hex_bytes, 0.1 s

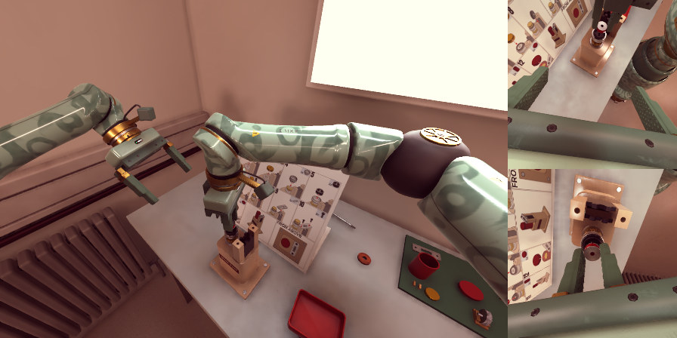R -54 358 284, 0 100 0, -26 0 -96, 21. L -195 284 340, 62 76 -21, -32 0 -95, 110. Base. Camera 545, 0 59 81, 100 0 0

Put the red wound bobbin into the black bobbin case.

80180081A800800800D8D800800800800800800000800800800
